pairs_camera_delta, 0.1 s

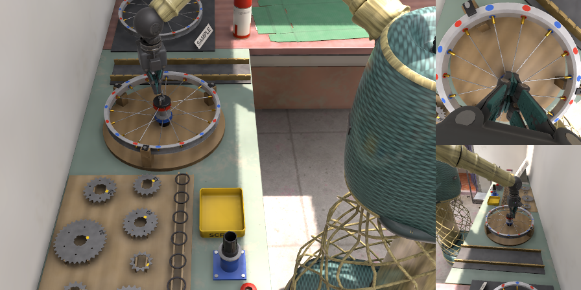R -201 -192 1557, 0 70 71, 95 -22 22, 0. Base. Camera 1130, 0 -70 -72

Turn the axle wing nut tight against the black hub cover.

position x=+24 y=-2 z=+2 rotation rx=+0.5 ry=-3.8 rz=-4.7 | base forward=+0 left=+0 turn_left=+0.0
